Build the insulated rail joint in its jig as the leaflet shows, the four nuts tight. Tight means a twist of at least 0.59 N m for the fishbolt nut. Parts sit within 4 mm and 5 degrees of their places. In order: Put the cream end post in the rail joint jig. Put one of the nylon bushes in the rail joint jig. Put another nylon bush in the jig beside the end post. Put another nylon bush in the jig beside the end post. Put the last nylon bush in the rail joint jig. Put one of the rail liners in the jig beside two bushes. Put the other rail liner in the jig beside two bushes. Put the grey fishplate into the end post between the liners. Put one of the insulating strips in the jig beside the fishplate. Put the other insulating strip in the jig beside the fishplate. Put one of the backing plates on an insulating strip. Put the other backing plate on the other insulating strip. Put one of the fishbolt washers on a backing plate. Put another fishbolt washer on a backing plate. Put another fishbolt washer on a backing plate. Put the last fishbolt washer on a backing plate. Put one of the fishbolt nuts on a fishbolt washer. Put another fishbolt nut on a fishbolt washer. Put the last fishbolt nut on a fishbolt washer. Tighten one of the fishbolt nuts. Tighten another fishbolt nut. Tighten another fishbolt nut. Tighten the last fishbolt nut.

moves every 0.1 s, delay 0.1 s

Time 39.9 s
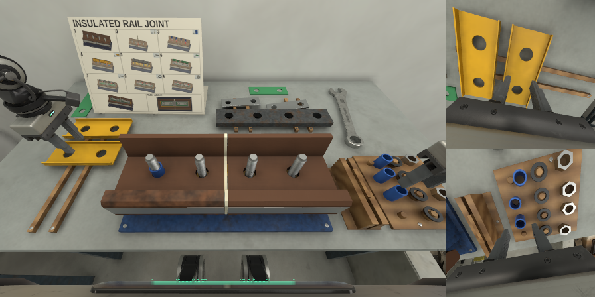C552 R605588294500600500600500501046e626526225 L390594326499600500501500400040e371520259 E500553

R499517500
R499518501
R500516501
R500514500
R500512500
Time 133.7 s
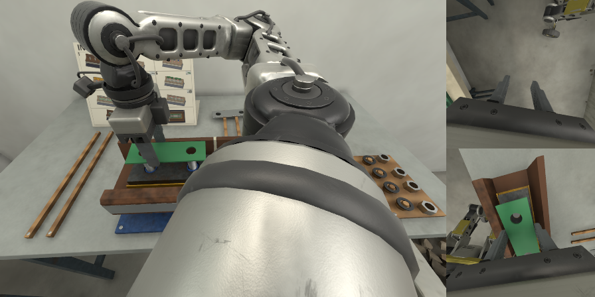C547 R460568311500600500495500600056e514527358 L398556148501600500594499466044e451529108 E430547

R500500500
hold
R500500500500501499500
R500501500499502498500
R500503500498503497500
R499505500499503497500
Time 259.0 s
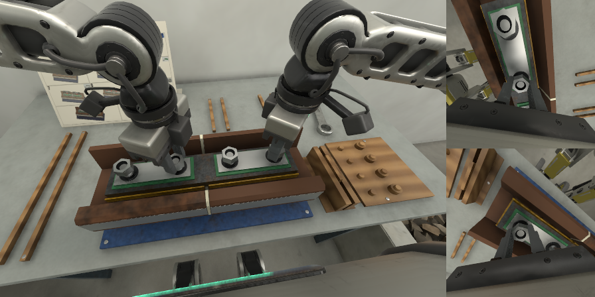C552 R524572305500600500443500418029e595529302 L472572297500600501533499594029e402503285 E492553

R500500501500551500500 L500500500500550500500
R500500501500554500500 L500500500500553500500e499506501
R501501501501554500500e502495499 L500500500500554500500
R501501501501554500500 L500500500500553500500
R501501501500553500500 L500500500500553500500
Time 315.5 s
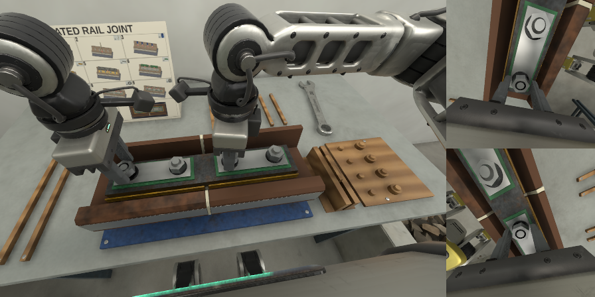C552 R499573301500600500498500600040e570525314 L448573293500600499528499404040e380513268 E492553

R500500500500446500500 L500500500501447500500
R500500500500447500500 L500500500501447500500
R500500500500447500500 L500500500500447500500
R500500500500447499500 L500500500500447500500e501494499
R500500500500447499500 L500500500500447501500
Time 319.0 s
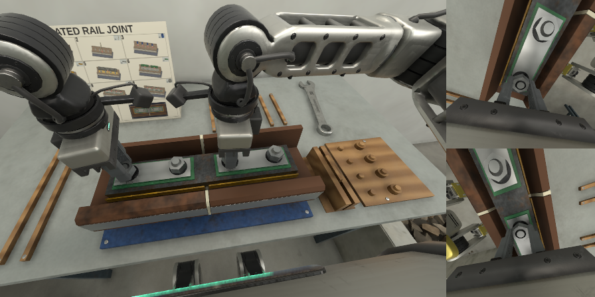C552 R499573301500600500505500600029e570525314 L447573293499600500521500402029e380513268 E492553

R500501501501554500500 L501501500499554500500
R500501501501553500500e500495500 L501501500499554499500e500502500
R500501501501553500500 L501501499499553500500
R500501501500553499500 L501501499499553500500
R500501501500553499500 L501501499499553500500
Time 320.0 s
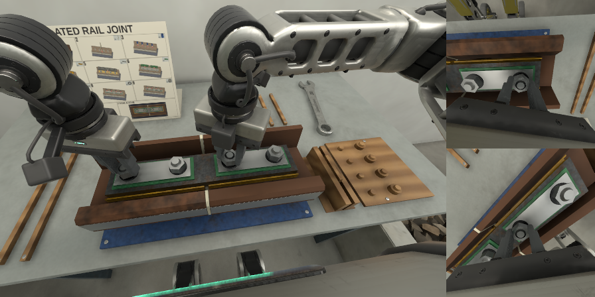C552 R499573301500600500588500453029e570523314 L447573293500600500402500522029e380517268 E492553

R500501501501535499500 L500501499499536501500
R500501501500514499500 L500501499499514501500
hold
hold
R500500500500500500500
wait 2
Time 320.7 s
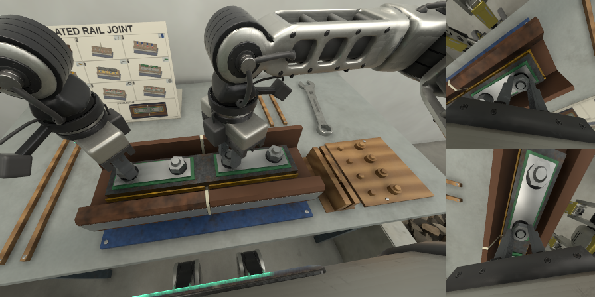C552 R499573301500600500561500421029e570522314 L447573293500600500420500560029e380517268 E492553

hold
R500500500500499500511 L500501499499500501511
hold
hold
hold
hold
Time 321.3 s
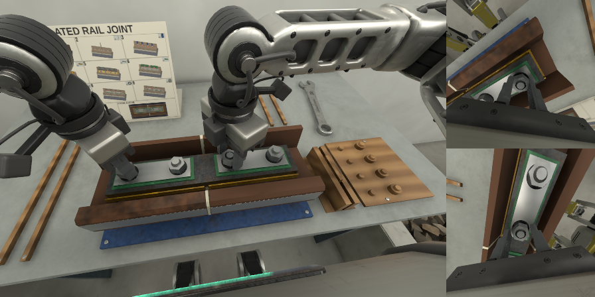C552 R499573301500600500561500421040e570522314 L447573293500600500420500560029e380517268 E492553

hold
hold
hold
R500500500500495500500 L500500501500495500500
R500500500500476500500 L500500501500475500500
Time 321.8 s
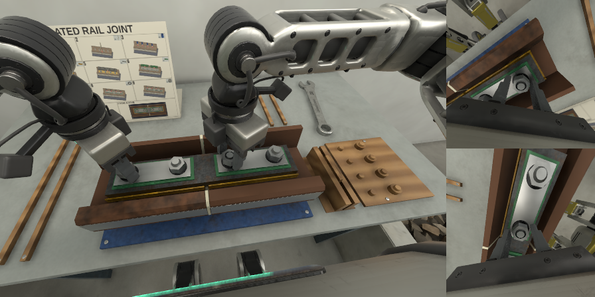C552 R499573301500600500562500422040e570522314 L447574293499600499420500560040e380517268 E492553

R500501501500457500500 L500500500500456500500
R500501501500448500500 L500500500500448500500
R500500500500447500500 L500500500501447500500e501494499
R500500500500447500500 L500500500501447500500
R500500500500446500500 L500499500500447500500
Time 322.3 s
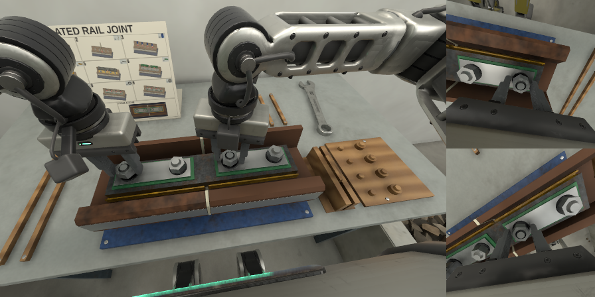C552 R499574301500600500600500494040e570524314 L447574293500600500402500480040e380516268 E492553

R500500500500446500500 L500500500500446500500
R500500500500447500500 L500500500500446500500e502495500
R500500499500447500500 L500500500500447500500
R500500499500447500500 L500500500500447500500
R500500500500447500500 L500500500500447501500
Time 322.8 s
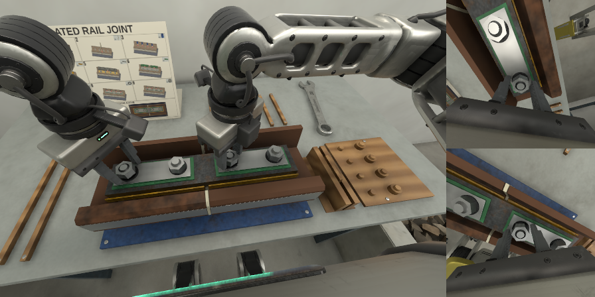C552 R499574301500600500558500581040e570525314 L447574293500600500465500406040e380515268 E492553

R500500500500447500500e500499500 L500500500500447501500
R500500500500446500500 L500500500500447500500
R500500500500446500500 L500500500501446500500e499495498
R500500500500447500500 L500500500500446500500
R500500500500447500500 L500500500500447500500
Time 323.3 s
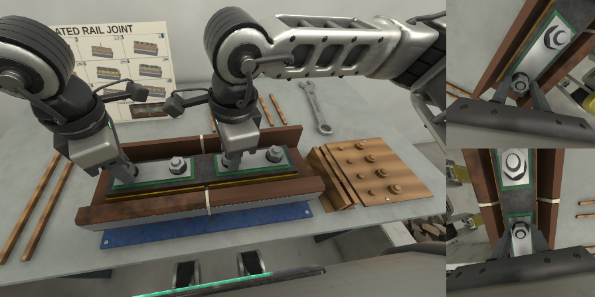C552 R499574301500600500462500593040e570526314 L448574293500600500561500421040e380513268 E492553

R500500501500447500500 L500500500500447501500e501494500
R500500500500447500500 L500500500500447501500
R500500500500447500500 L500500500500447500500
R500500500500446499500 L500500500501447500500
R500500500500447499500 L500500500500447501500e501493500
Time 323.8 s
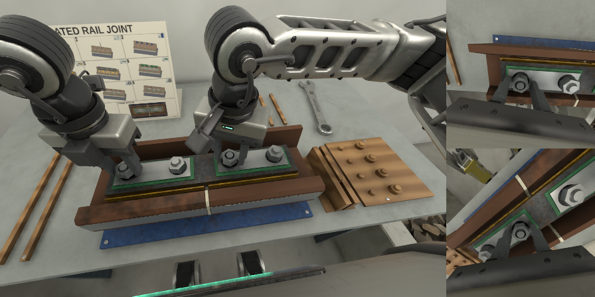C552 R499573301500600500402500518040e570527314 L447573293500600499600500508040e381511267 E492553

R500500500500447500500 L500500500500446500500
R500500500500447500500 L500500500500446500500
R500500500500447500500 L500500500500447501500
R500500500499446500500 L500500500500447501500
R501500500500451499500e500498500 L500500500500452500500e501495499
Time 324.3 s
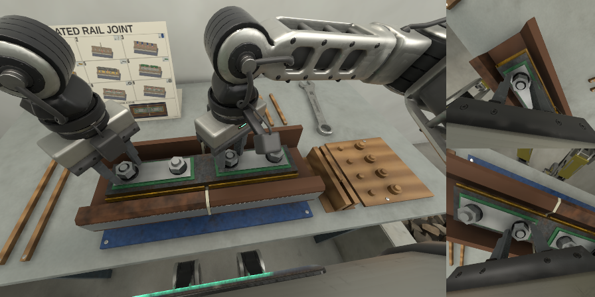C552 R499573301500600500432500427040e569529314 L448574293499600499546501589040e381509267 E492553

R500500500500471499500 L500500500500471500500
hold
L500500500500499500500
R500500500500500500460 L500500500500500500460
hold
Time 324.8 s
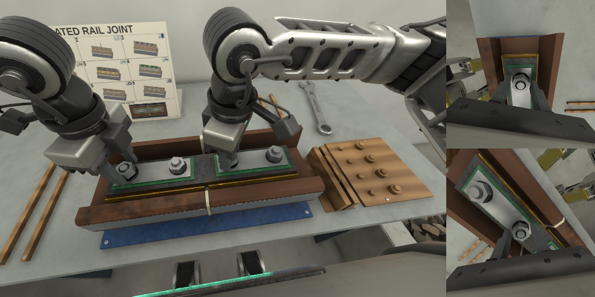C552 R499574301501600500462500407040e569528314 L447574293500600499512501599040e381508267 E492553

hold
hold
R500500500500506500500 L500500500500505500500
R500500500500525500500 L500500500500525500500
R500500500501544501500 L500500500500544500500
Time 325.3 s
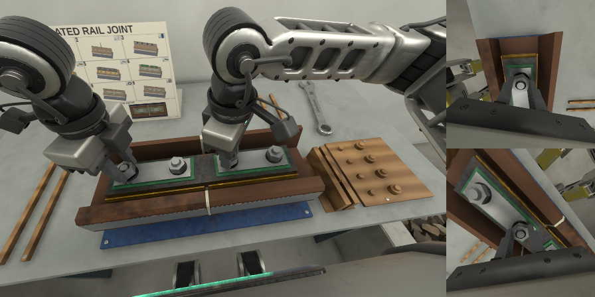C552 R499574301501600500455500411029e569528315 L448574293500600499519501598029e381508267 E492553

R500501501501552500500 L500500500500552500500
R500501501500553500500 L500500500500553500500e499502500
R500501501501553500500 L500500500500553499500
R500501500501553500500 L500500500499553499500
R500501500501553500500 L500500500499554500500
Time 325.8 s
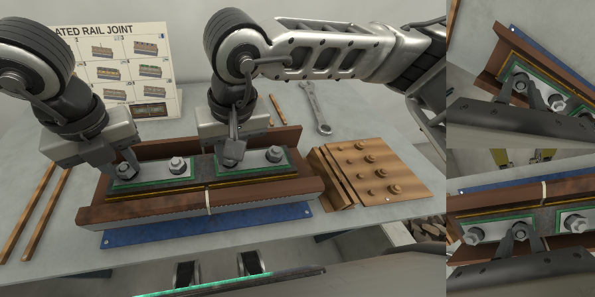C552 R499574301500600500401500487029e569528315 L447574293500600500592501539029e381510267 E492553

R500501500501553500500e501495500 L500500500500554500500e500502500
R500501501501554500500 L500500500499553500500
R500501501501554500500 L500500500499553500500
R500501501501553500500 L500501500499553500500e500502501
R500501500501553500500 L501501500499553500500
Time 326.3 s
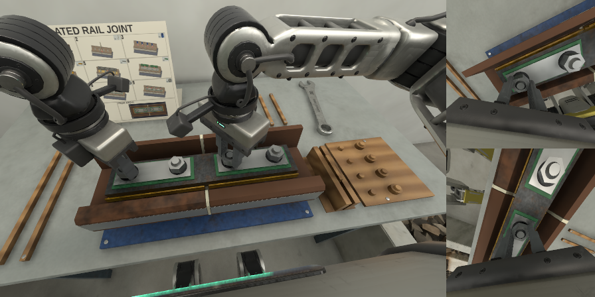C552 R499573301500600500436500577029e570527314 L447573293499600500582500443029e381512268 E492553

R500501500501554500500 L501501500499554500500
R500501501501553500500 L501501500499554499500
R500501501501553500500 L501501500499553499500e499502500
R500501501501554500500 L501501500499553500500
R500501501500553499500 L501501500499554499500
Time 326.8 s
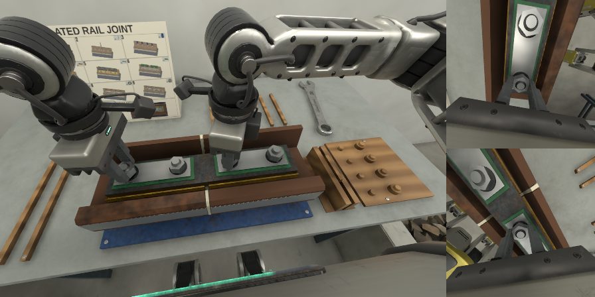C552 R499574301500600500531500595029e570526314 L447574293499600500496500400029e380514268 E492553

R500501501500553499500 L501501499499554499500
R500501501501554500500 L501501499499553500500e500502501
R500501501501554500500 L501501499499553500500
R500501501501553500500e500495500 L501501499499554500500
R500501501501553499500 L501501499499554500500
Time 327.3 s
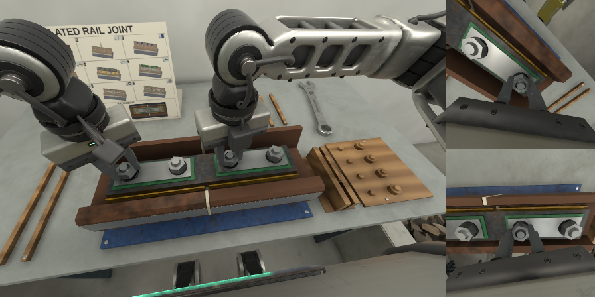C552 R499574301500600500597500525029e570526314 L447574293500600501413500450029e380516268 E492553

R500501501500553499500 L500501499499553500500
R500501501500554500500 L500501499499553500500
R500501501500554499500 L500501499499553501500e500502501
R500501501500548499500 L500501499499548501500
R500501501500529500500e501497500 L500501499499529501500
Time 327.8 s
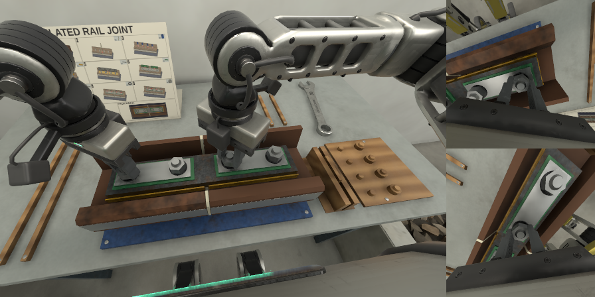C552 R499574301500600500574500432029e570524314 L447574293500600501411500546029e380518268 E492553

L500501499499510501500
hold
hold
R500500500500500500500 L500500500500500500500
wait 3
R500500500500500500511 L500500500500500500511
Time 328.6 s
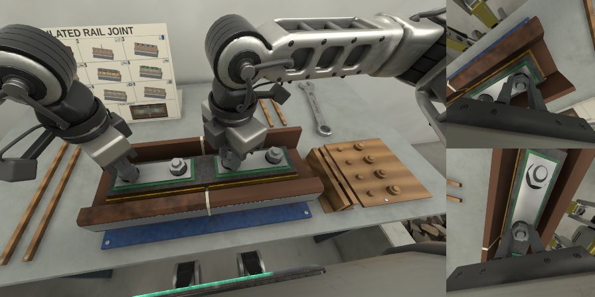C552 R499575301500600500561500421029e570524314 L447575293500600500420500560029e380519268 E492553

hold
hold
hold
R500500500500497500500 L500500500500497500500
R500500500500479500500 L500500500499479501500
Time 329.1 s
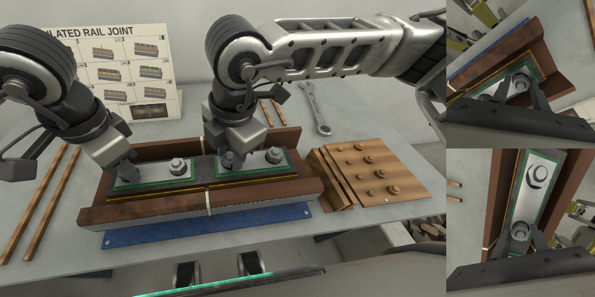C552 R499575301500600500561500421040e570524314 L447575293500600500420500560040e380519268 E492553

R500501500500459499500 L500501499499459501500
R500501501500449499500 L500501500500449500500
R500500500500447500500 L500500500500447500500e501496500
R500500500500447501500 L500500500500447500500
R500500500500447500500 L500500500500447500500
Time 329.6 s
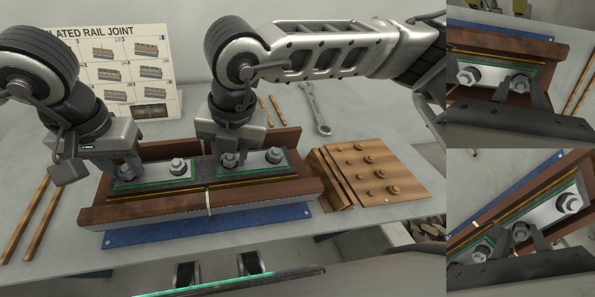C552 R499575301500600500599500490040e570525314 L448575293500600499401500484040e380518268 E492553

R500500500500446500500 L500500500500447500500
R500500500500446500500 L500500500500447500500e501496500
R501500500500447500500 L500500500500446501500
R500500500500447500500 L500500500500446501500
R500500500500447500500 L500500500501447500500e500497499
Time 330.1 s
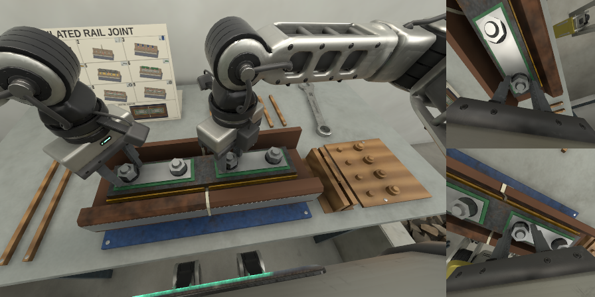C552 R499576301500600500562500579040e570527314 L447576293499600499462499408040e380517268 E492553

R500500500500447500500 L500500500501447500500
R500500500500447499500 L500500500500447500500
R500500500500446499500 L500500500500447500500e501497500
R499500500499446500500 L500500500500447500500
R500500500499447500500 L500500500500447500500
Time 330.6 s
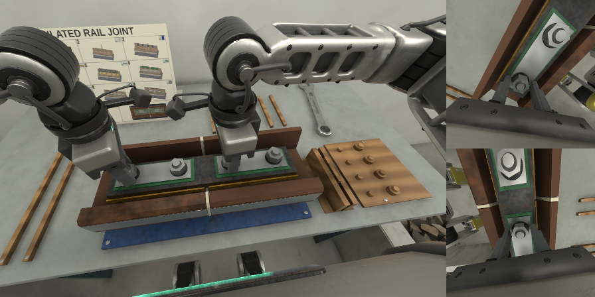C552 R499576301501600500466500594040e570528314 L447576293500600500557500418040e380516268 E492553

R500500500500447500500e501498500 L500500500500446500500e502496500
R500500500500447500500 L500500500500446501500
R500500500500447500500 L500500500500447501500
R500500500500447500500 L500500500500447500500
R500500500500446500500 L500500500500447500500e500495499
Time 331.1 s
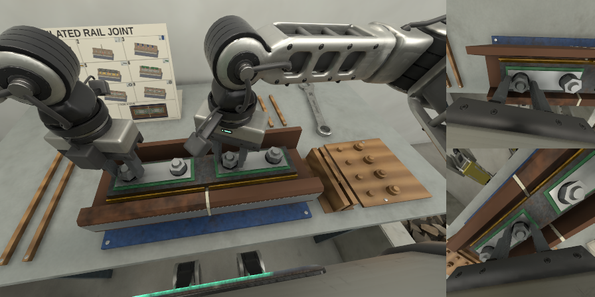C552 R499576301500600500402500522040e570528314 L447576293500600499600500504040e380514268 E492553

R500500500500446500500 L500500500500447500500
R500500500500447500500 L500500500500447501500
R500500500500447499500 L500500500500446501500
R500500500500447499500 L500500500500446500500e501495499
R500500500500449500500 L500500500501449500500
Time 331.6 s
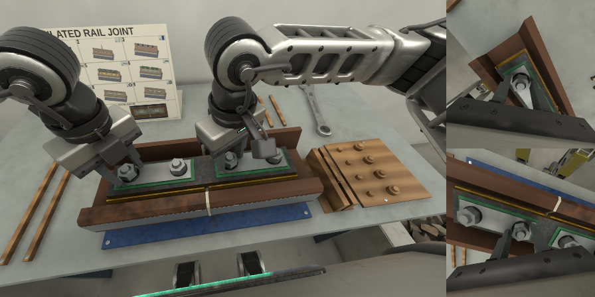C552 R499576301500600500429501429040e570529314 L447576293500600499549501587040e381513268 E492553

R500500500500467500500 L500500500500467501500
R500500500500488500500 L500499500500488500500
L500500500500498500500
R500500500500500500460 L500500500500500500460
hold
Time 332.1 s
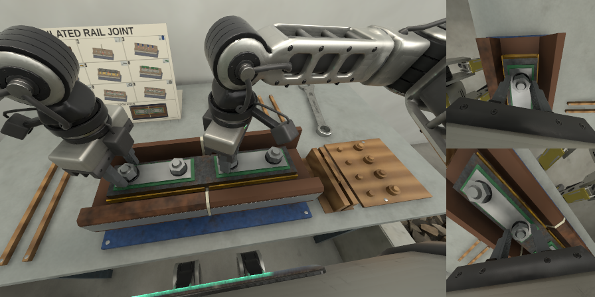C552 R499576301500600500462500407040e570529314 L448576293500600500512500599038e381512268 E492553

hold
hold
R500500500500503500500 L500500500500503500500
R500500500500521500500 L500500500500521500500
R500500500500542500500 L500500500500542500500
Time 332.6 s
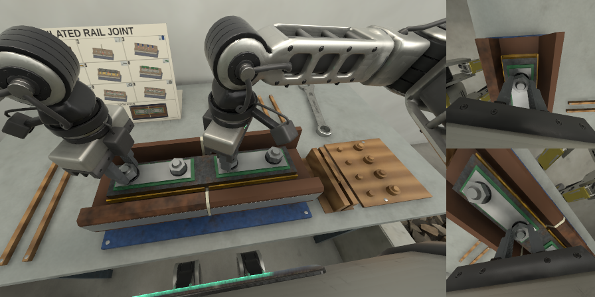C552 R499576301500600500457500410029e570529314 L448576293500600500517500598029e381512268 E492553

R500500500500552500500e499496500 L500500500500552500500
R500501500500554500500 L500500500500554500500
R500501500500555500500 L500500500499555500500e499501500
R500501500500555500500 L500500500499555500500
R500501500500554500500 L500500500499554500500
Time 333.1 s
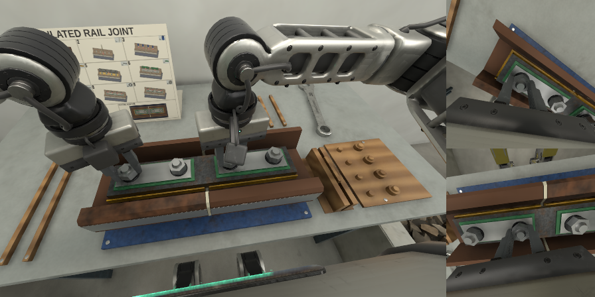C552 R499576301500600500401500485029e570528314 L447576293499600500592500540029e381513268 E492553

R500501500500554500500 L500500500499554500500
R500501500500555500500 L500500500499555500500e499501500
R500501500501555500500 L500500500499555500500
R500501500501554500500 L500500500499555500500
R500501500501554500500e500495501 L501500500499555500500
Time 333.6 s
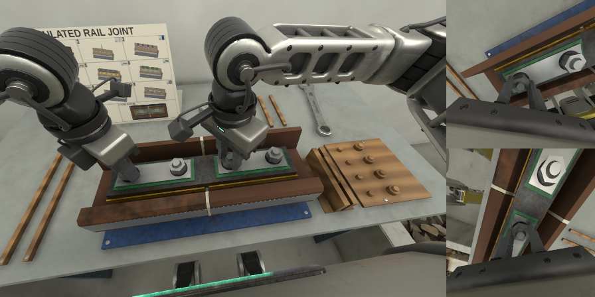C552 R499576301500600500436500577029e570528314 L447576293500600500582500442029e380515268 E492553

R500501501500555500500 L501500500499554500500e502500502
R500501501500555500500 L501500500499554500500
R500501501501555500500 L501500500499555500500
R500501501501555500500 L501500500499555500500
R500501501501554500500 L501500500499555500500e500501501
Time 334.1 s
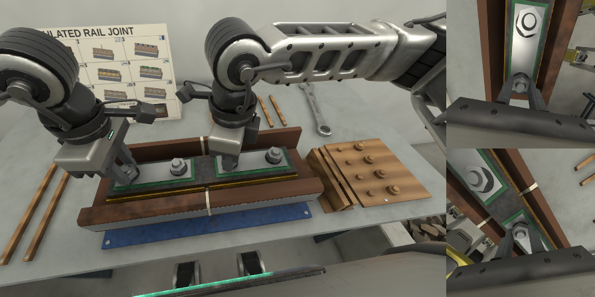C552 R499576301500600500534500594029e570526314 L447576293500600500493500400029e380517268 E492553

R500501501501554500500 L501500499499555500500
R500501501501555500500 L501500499499554500500
R500501501501555500500 L501500499499554500500e502501502
R500501501501551500500 L501500499499552500500
R500501501501548500500 L501500499499548500500
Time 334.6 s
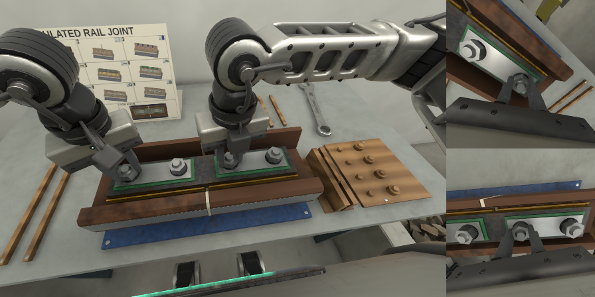C552 R499576301500600500598500521029e570526314 L447576293500600500411500454029e380518268 E492553

R500501501501544500500 L501500499499544500500
R500501501501541499500 L500500499499541500500e502498501
R500501501501535499500 L500500499499535501500
R500501501501529499500 L500500499499529501500
R500501501500524500500 L500500499499524500500
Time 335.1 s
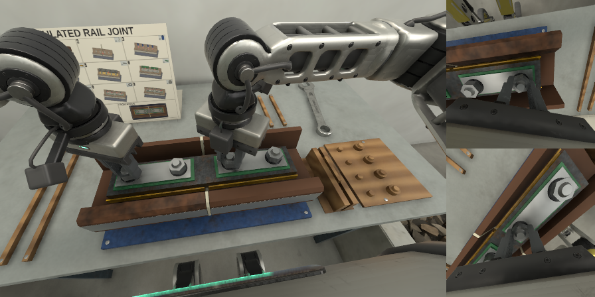C552 R499576301500600500586500449029e570526314 L447576293500600500404500526029e380518268 E492553

R500501501500519500500 L500500499500520500500
R500501500500513500500 L500500499500513500500
hold
hold
R500501500500503500512 L500500500500503500512
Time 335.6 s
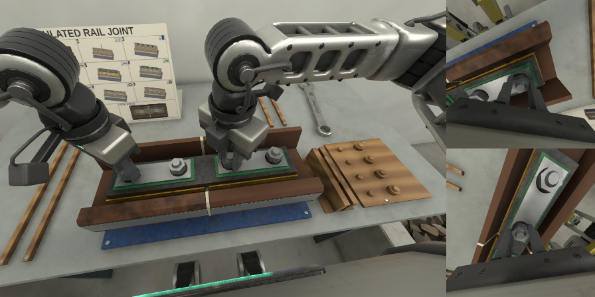C552 R499576301500600500574500433030e570526314 L447576293500600500411500546030e380519268 E492553

hold
hold
hold
R500498501 L500499500500500500500
R500492500500498500500 L500493500500498500500
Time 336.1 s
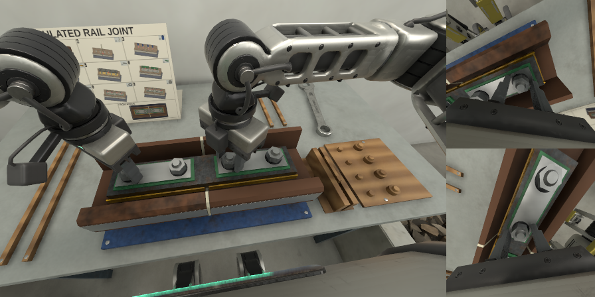C552 R499576301500600500572500431042e570526314 L447576293500600500412500548042e380519268 E492553

R501484500500495500500 L500484500500495500500
R505472500500490500500 L496472499500491500500
R510463501500487500500 L490463498500487500500
R515469501500484500500 L484469497500484500500
R520480501500482500500 L480481496500482500500
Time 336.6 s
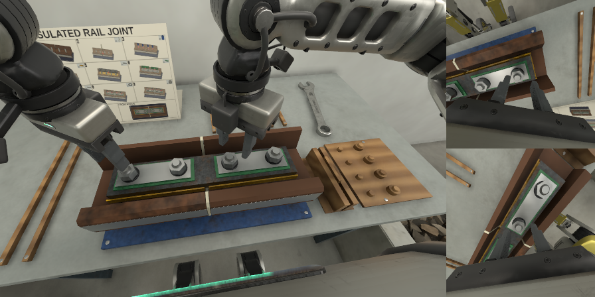C552 R503562301500600500584500446042e574519313 L443561292500600500405500530042e378513264 E492553

R526487501500482499500 L475487495500481500500
R531488501500482499500e530491486 L471487493500481501500e486498470
R532488502500481500500e535486481 L469487492499482501500
R532487502500481500500 L469488493499482500500
R530488502500483500500 L470489494500483500500
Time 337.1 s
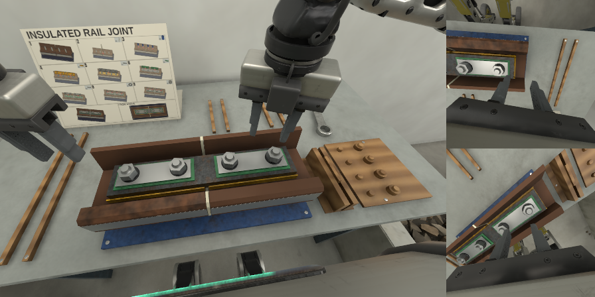C552 R518555302500600501597500476042e586516307 L429555289500600499400500498042e372513251 E492553

R527490501500484499500 L472490494500484501500
R521492501500488499500 L480492495500488501500
R514495501499492500500e512496489 L487495497500492500500
R507498501 L493497499500496500500
R502499500500499500500
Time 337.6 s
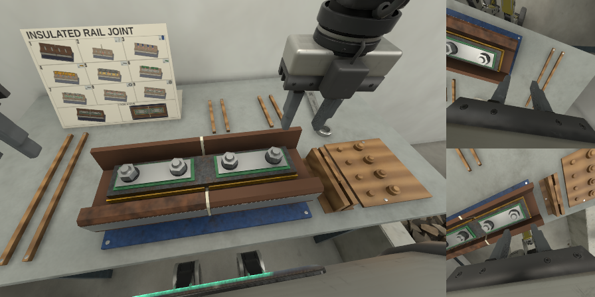C552 R529551303500600500600500498042e598515299 L418551286500600500403500475042e368516239 E492553

hold
hold
hold
hold
hold
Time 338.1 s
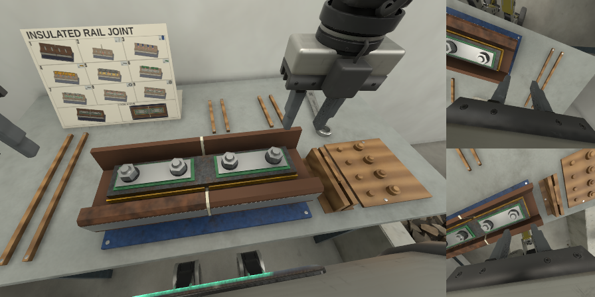C552 R529551303500600500600500499042e599515298 L418551286500600500403500475042e368516239 E492553

hold
hold
hold
hold
hold
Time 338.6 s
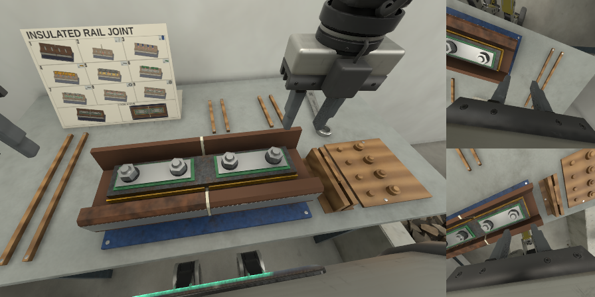C552 R529551303500600500600500499042e599515298 L418551286500600500403500475042e368516239 E492553

done
